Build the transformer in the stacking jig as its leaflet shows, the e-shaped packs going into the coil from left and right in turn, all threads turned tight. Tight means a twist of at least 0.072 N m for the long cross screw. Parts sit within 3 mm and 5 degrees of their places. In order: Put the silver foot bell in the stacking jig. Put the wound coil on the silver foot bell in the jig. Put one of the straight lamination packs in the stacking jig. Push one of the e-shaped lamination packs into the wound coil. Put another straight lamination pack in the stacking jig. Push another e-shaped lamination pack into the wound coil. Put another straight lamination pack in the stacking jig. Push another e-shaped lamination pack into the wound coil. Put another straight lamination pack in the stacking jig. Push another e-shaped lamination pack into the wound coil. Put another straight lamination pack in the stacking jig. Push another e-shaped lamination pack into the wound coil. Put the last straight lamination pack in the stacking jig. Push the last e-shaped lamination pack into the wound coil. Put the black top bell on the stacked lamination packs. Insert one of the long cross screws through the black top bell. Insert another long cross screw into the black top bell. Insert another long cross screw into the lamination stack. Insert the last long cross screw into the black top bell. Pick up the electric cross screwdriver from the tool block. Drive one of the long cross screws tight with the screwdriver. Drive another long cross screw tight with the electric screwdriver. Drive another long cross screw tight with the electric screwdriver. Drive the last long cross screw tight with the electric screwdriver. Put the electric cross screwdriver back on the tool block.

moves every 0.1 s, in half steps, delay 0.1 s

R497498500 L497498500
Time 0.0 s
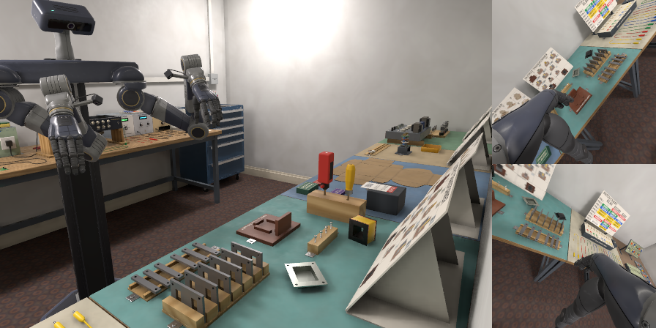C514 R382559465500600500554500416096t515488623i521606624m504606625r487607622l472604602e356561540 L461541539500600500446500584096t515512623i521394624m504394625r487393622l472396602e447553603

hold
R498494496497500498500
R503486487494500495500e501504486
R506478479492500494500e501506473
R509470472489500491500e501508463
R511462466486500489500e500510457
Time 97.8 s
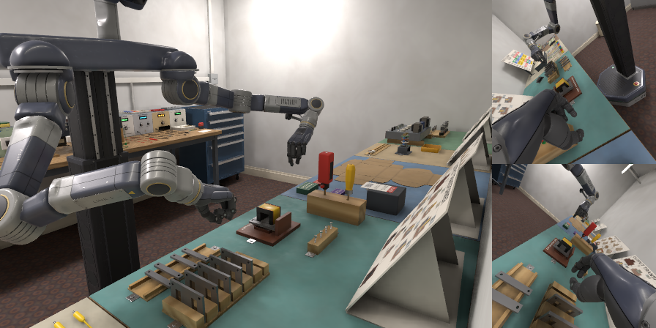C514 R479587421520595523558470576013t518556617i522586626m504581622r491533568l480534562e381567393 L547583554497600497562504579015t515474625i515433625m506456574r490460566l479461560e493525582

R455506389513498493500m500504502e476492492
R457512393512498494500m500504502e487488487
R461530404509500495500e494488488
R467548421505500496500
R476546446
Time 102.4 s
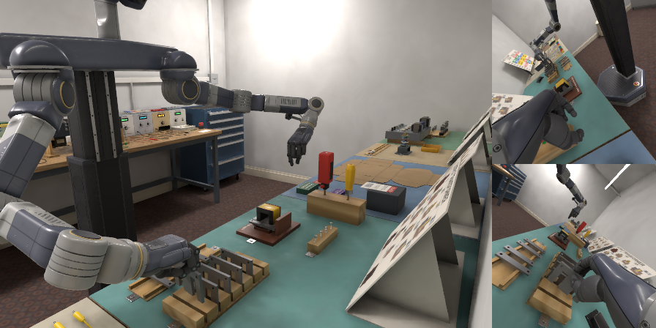C514 R465596388525591533556459572000t521560615i522573627m504571625r491533568l480534562e377564391 L547583554497600497562504579015t515474625i515433625m506456574r490460566l479461560e493525582

R506416535493534522500e475494496
R509444550489546530500e474496500
R513462558490552533500
R513472558491554534500
R516478558493554535500
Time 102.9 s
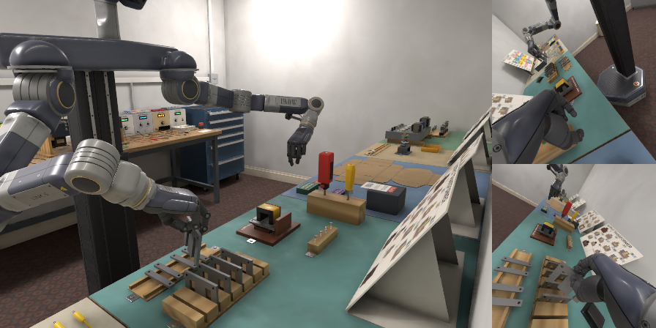C514 R468578401508598516589485543000t521560614i522573627m504571625r491533568l480534562e371561388 L547582554497600497562504579015t515474625i515433625m506456574r490460566l479461560e493525582

R517482556496554535500
R517484556500556533500
R518484555503558532500
R518488555505556532500
R519490553509556530500
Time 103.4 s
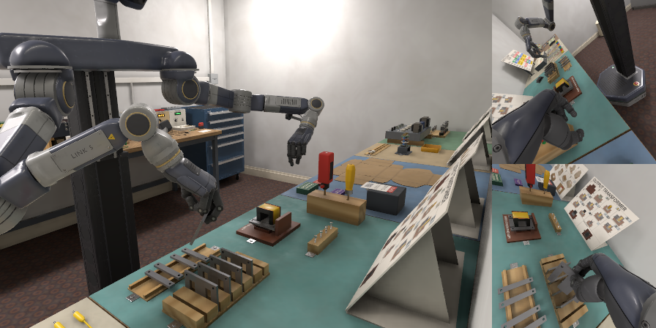C514 R472575414487598516599514499000t521560614i522573627m504571625r491533568l480534562e383555383 L547583554497600497562504579015t515474625i515433625m506456574r490460566l479461560e493525582

R521492552514558528500
R522494550516558528500e581482510
R521496552518558526500e573486516
R519498550520558523500e562496525
R520502549522558520500e548508530
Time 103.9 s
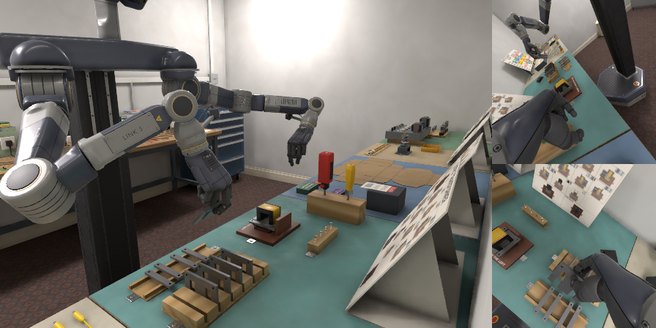C514 R479573431477588542575544450000t521560614i522573627m504571625r491533568l480534562e409550386 L547583554497600497562504579015t515474625i515433625m506456574r490460566l479461560e493525582

R519504548523558516500e537516531
R517506546526558512500e527522531
R518508545527558511500e518526532
R517512546527558508500e509532535
R519514548528558506500e502536537
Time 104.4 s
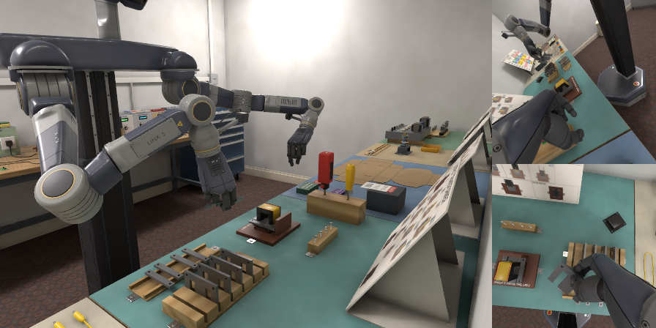C514 R485575444494574567539564434000t521560614i522573627m504571625r491533568l480534562e415555393 L547583554497600497562504579015t515474625i515433625m506456574r490460566l479461560e493525582

R518518549529558502500e492542539
R518520549531558499500e481548541
R516524551532556495500
R516528551533554493500
R516538551532552492500
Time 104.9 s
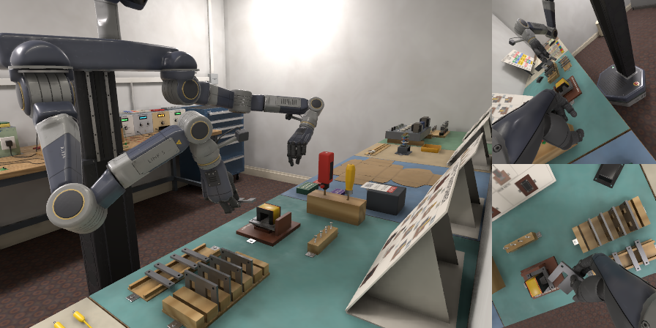C514 R492581458534552578505582443000t521560614i522574627m504571625r491533568l480534562e411567404 L547583554497600497562504579015t515474625i515433625m506456574r490460566l479461560e493525582

R516548551527548491500
R516556545522534492500
R514562534514522495500e469524537
R513562523507512498500e481512521
R509558515e490506513
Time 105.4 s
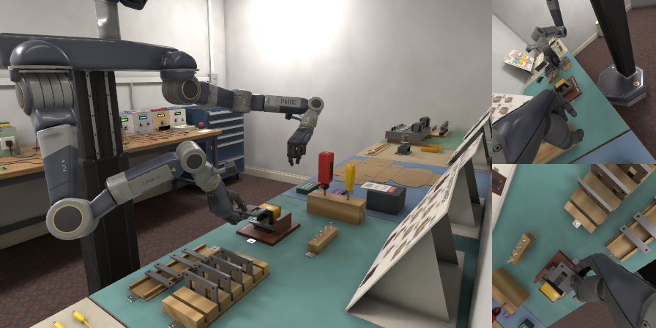C514 R498595469562533571494592462000t521560614i522574627m504571625r491533568l480534562e400579419 L547583554497600497562504579015t515474625i515433625m506456574r490460566l479461560e493525582

R505550509
R505538506
R501522506
R498508503
hold
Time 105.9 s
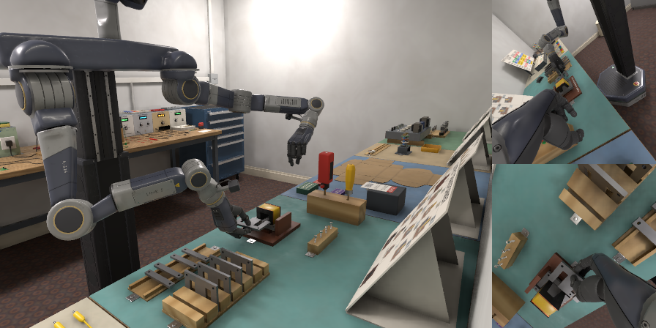C514 R500605472563533571494592462000t521560614i522574627m504571625r491533568l480534562e398580421 L547583554497600497562504579015t515474625i515433625m506456574r490460566l479461560e493525582

R498498499
hold
hold
R506502505494504498500
R515504509488508496500
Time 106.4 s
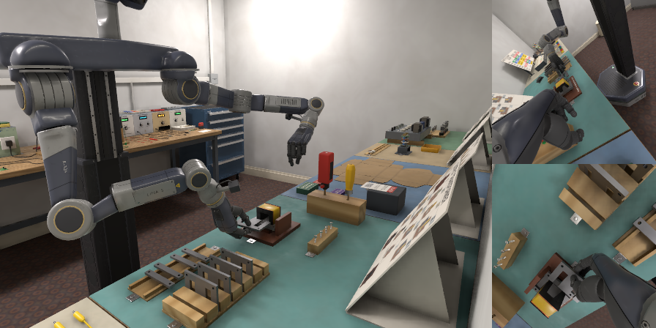C514 R500606472563533570494592462000t521560614i522574627m504571625r491533568l480534562e398580421 L547583554497600497562504579015t515474625i515433625m506456574r490460566l479461560e493525582

R517504514491508495500
R516504512495506496500
R513504513497502498500
R510500513
R511498516
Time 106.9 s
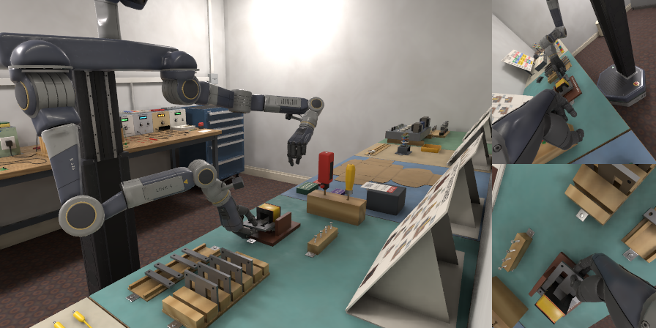C514 R505608475567536565495590456000t521560614i522574627m504571625r491533568l480534562e403579422 L547583554497600497562504579015t515474625i515433625m506456574r490460566l479461560e493525582

R511498519
R512502517501500498500
R509502515
R502500507
hold
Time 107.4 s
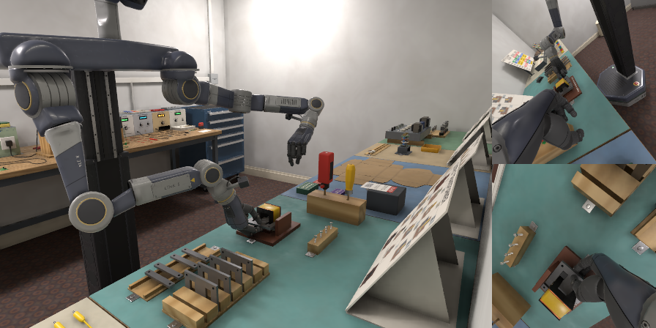C514 R509608480567535565495590456000t521560614i522574627m504571625r491533568l480534562e408577423 L547583554497600497562504579015t515474625i515433625m506456574r490460566l479461560e493525582

hold
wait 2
Rt496492505i500507500m500509500
Rt494491505i500510500
Rt493491505i500511500m500508499
R497500500t499497502i501507500m500506500
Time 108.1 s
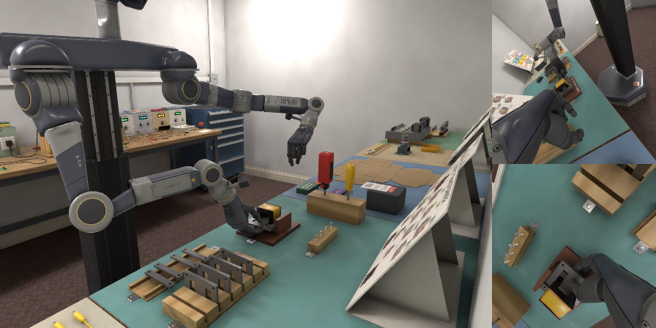C514 R509608480567535565495590456011t516554618i522582627m504578625r491533568l480534562e408577423 L547583554497600497562504579015t515474625i515433625m506456574r490460566l479461560e493525582

Rt502502499i500499500m500507500
Rt504504498i500494500m500508501
Ri500493500m500508502
Rt501502499i500493500
Ri500490500m499507502
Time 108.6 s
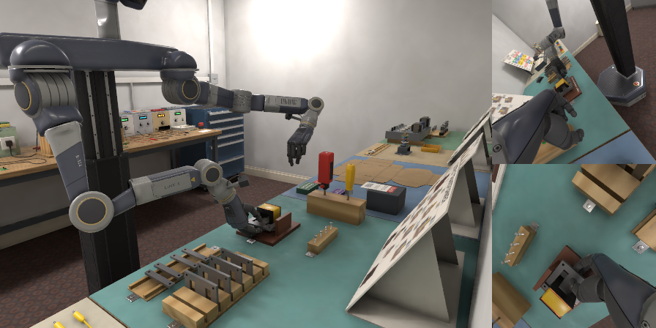C514 R509608480567535565495590456010t518555618i522581627m504580625r491533568l480534562e408577423 L547583554497600497562504579015t515474625i515433625m506456574r490460566l479461560e493525582

Ri499489499
Ri499491499m499506500
Ri499496499m499505499
R497502498500500503500i500501500
R495502491506500515500t501502499i501505500m499505499
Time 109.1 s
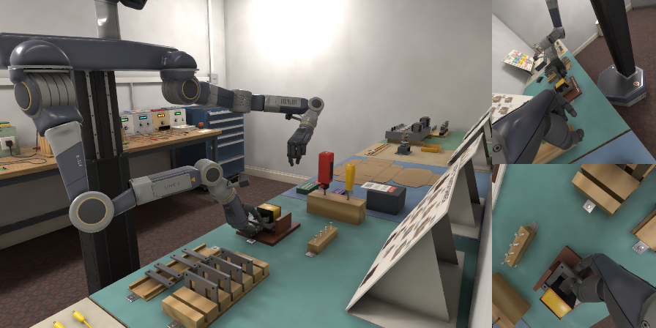C514 R509608480567535565495590456006t518555618i521574627m504579625r491533568l480534562e409577423 L547583554497600497562504579015t515474625i515433625m506456574r490460566l479461560e493525582

R491502483512498527500i502508500e526482482
R490500477513496533500i502508500m500506500e533478480
R490496477514496531500t500499500e533478483
R492488484510498520500i500499500m501506501
R496480495i499496500m501500501
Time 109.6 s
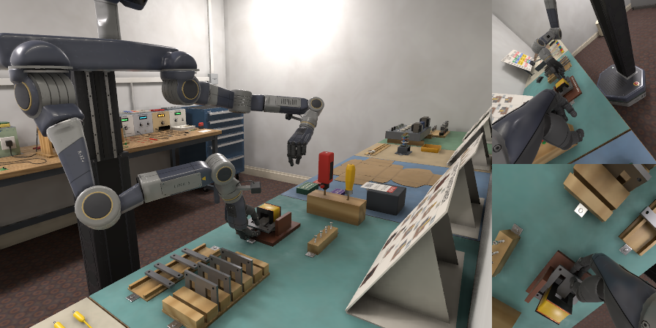C514 R507608475556543570474590465013t519557617i523584627m503584624r491533568l480534562e415573419 L547583554497600497562504579015t515474625i515433625m506456574r490460566l479461560e493525582

R501484506i498495500m500496501
R506492512i498495499m500495500
R512498514i498493499
R514498518i499493499
R512498514
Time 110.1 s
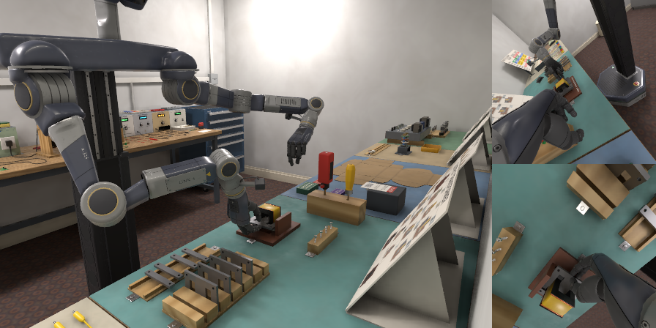C514 R509605477555544571473590466008t519556617i521577626m504580625r491533568l480534562e418571419 L547583554497600497562504579015t515474625i515433625m506456574r490460566l479461560e493525582

R507498513i501499501
R505500509i502503501
R502500507i503506501
R500500503i503510500
Ri502512500
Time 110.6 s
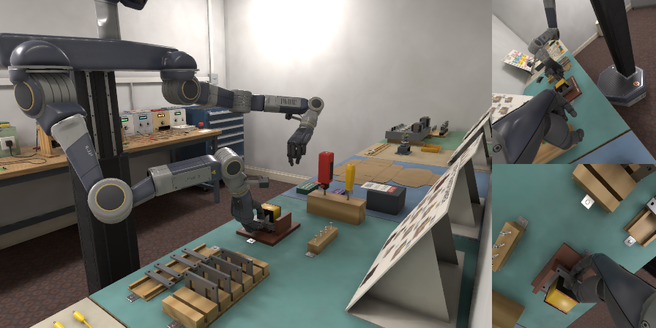C514 R511605480555544571473590466007t519556617i523576627m504580625r491533568l480534562e421570421 L547582554497600497562504579015t515474625i515433625m506456574r490460566l479461560e493525582

Ri500514500
Ri498514499
Ri497514499
R495502496t497482506i493499499m500480489r499507498l499505498 L495498496
R479494481t496470507i494490499m502463456 L481500482
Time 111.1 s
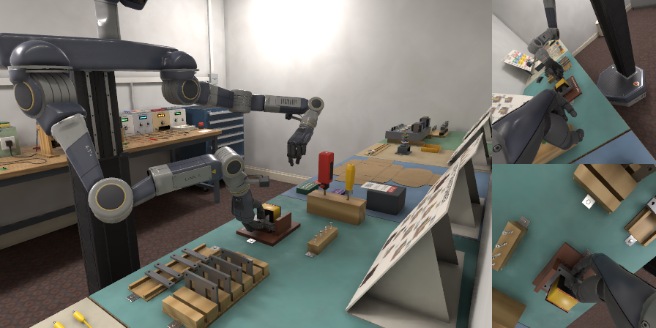C514 R512605480556543571473590466009t519555617i520580626m504579625r491534568l480534562e422570421 L547583554497600497562504579015t515474625i515433625m506456574r490460566l479461560e493525582

R467478464t497474506i496490499m502469452 L463500463
R458446457i499496499e472506474 L444500441e466516521
R452418458498498499500t500499500i500500499l500501499e481498470 L431504426e463518522
R446408455493490492500t500498500i500497500e479496468 L424506418e464522517
R446414453489478484500e473498466 L423506417e469524511
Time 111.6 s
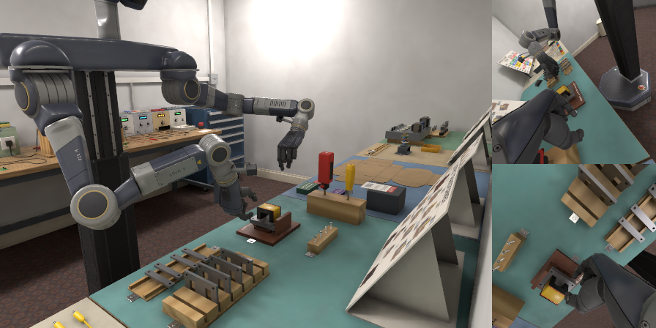C514 R502592471555544571474590464015t515528624i515572625m506543575r490540566l479539560e415571416 L534584540497600497562504579015t515474625i515433625m506456574r490460566l479461560e486529587

R445436450482466474500e459504468 L423506417e474524508
R445456447476458466500t500502500i500499500e444510471 L424504415e480524502
R448470447473454464500t501508499i501494499m500500498r500500499l500500499 L422504414e487524497
R451476449474452462500t501514497i501488497m500500497r500500497l501500497 L421506416e492526494
R451478452474452462500i501488497m500500497 L423506417e500522490
